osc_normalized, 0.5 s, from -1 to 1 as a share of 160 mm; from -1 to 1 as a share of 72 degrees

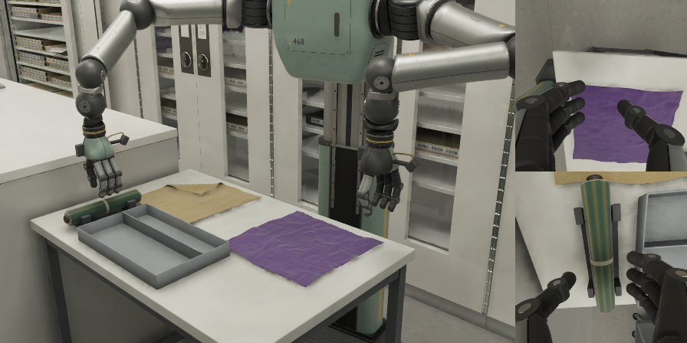R 540 -442 99, -1 0 -100, 15 99 0, 63, tips 0 -41 145, 23 40 146, 0 40 146, -23 40 146. L 328 279 137, 0 0 -100, 99 -17 0, 40, tips 0 30 145, 23 -28 147, 0 -28 147, -23 -28 147. Base. Camera 1450 783 662, -75 -56 -34, -59 80 -2

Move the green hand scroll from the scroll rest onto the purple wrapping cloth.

[-0.011, -0.022, -0.300, 0.003, -0.004, -0.006, -0.02, 0.000, 0.000, 0.000, 0.000, 0.000, 0.000, 0.000, 0.000, 0.000, 0.000, 0.000, 0.000, 0.000, 0.000, 0.000, 0.000, 0.000, 0.000, 0.36, 0.000, 0.000, 0.000, 0.000, 0.000, 0.000, 0.000, 0.000, 0.000, 0.000, 0.000, 0.000, 0.000, 0.000, 0.000]
